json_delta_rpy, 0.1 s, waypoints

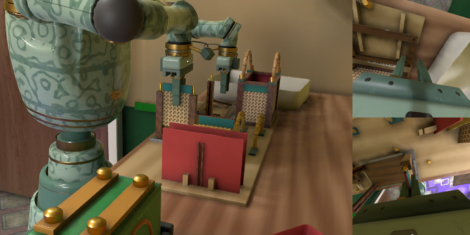R 372 -50 128, 1 0 -100, 6 -100 0, 3. L 383 372 71, -1 0 -100, -5 100 0, 30. Base. Camera 753 -988 406, -36 88 -31, 92 39 3

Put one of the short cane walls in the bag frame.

{"right": {"position": {"x": 0.3, "y": 0.1, "z": -23.4}, "rotation": {"roll": -0.3, "pitch": 0.0, "yaw": -0.4}, "grip": 0.00}, "left": {"position": {"x": -0.1, "y": 0.7, "z": -0.9}}, "base": {"forward": 0.2, "left": -0.1, "turn_left": 0.0}}
